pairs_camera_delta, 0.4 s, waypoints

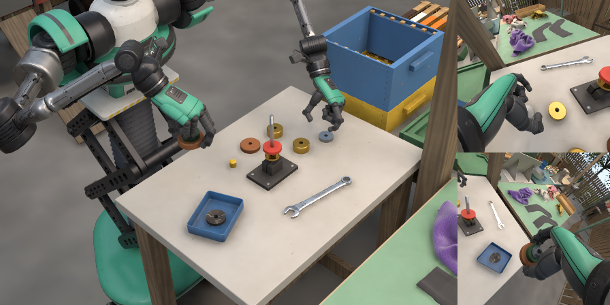R -81 -32 1330, 6 76 65, 94 18 -29, 50, tips 15 13 125, 24 78 125, 6 78 126, -10 43 56, -22 42 51. L 250 -72 1712, -25 90 36, -73 -42 54, 35, tips 15 -12 111, 15 -81 112, 7 -44 74, -10 -40 66, -21 -39 60. Base. Camera 1941, -6 -76 -64

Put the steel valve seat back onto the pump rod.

R: position x=+0 y=+0 z=+0 rotation rx=+0.0 ry=+0.0 rz=+0.0 grip=-15 thumb thumb_x=+1 thumb_y=+19 thumb_z=-3 index index_x=-1 index_y=-9 index_z=-1 middle middle_x=+0 middle_y=-9 middle_z=-2 ring ring_x=+0 ring_y=+0 ring_z=+0 little little_x=+0 little_y=+0 little_z=+0 | L: position x=+23 y=+7 z=+37 rotation rx=-1.1 ry=-2.0 rz=-2.0 grip=+1 thumb thumb_x=+0 thumb_y=+1 thumb_z=+1 index index_x=+0 index_y=+0 index_z=+0 middle middle_x=+0 middle_y=+0 middle_z=+0 ring ring_x=+0 ring_y=+0 ring_z=+0 little little_x=+0 little_y=-1 little_z=+0 | base forward=+0 left=+0 turn_left=+0.0
